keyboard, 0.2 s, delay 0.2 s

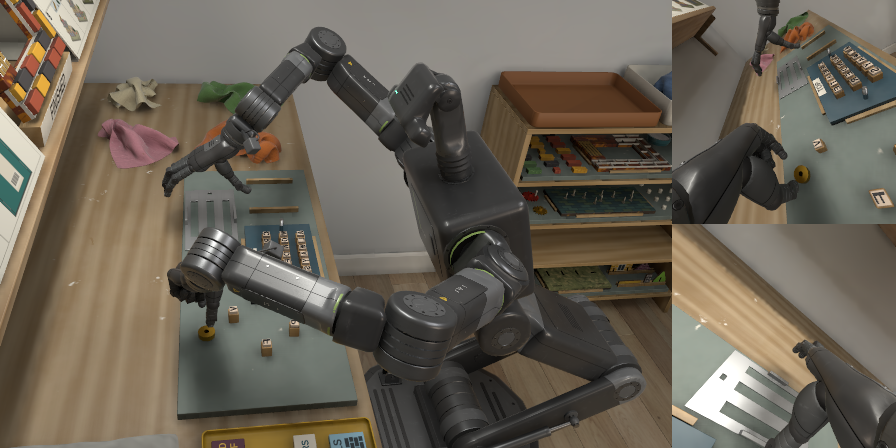R -207 812 1195, 0 100 0, -99 0 -17, 96, tips 15 -36 107, 21 129 107, 4 130 108, -13 129 106, -32 122 87. L -158 812 849, 0 100 0, 43 0 -90, 21, tips 15 -22 124, 15 -71 126, 6 -44 74, -10 -40 66, -22 -39 60. Base. Camera 894, 5 58 81, 100 -8 0

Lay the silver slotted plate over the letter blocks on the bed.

R> d1 f13 thumb 0 4 3 index 0 -2 1 middle 0 -2 1 ring 0 -3 2
